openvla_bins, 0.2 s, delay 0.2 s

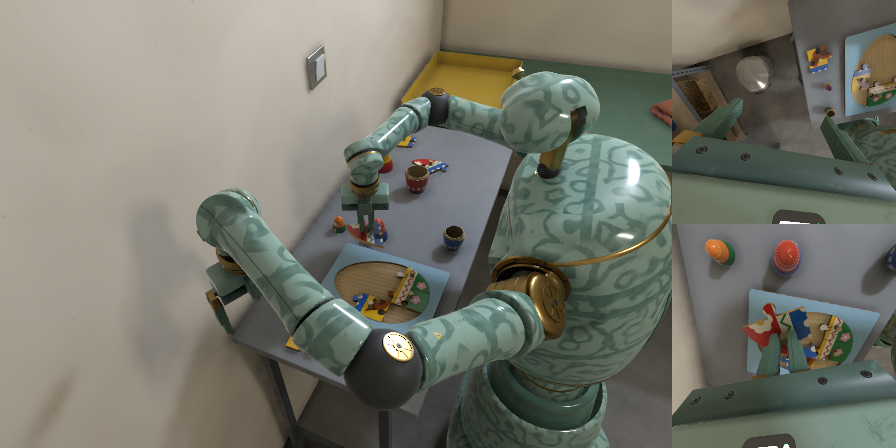R 77 5 1157, 8 72 69, 100 -2 -9, 12. L -133 141 787, 8 72 69, 81 -45 38, 110. Base. Camera 939, -8 -73 -68

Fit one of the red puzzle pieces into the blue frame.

115 160 125 130 152 151 0 128 128 128 128 128 128 255 128 128 128
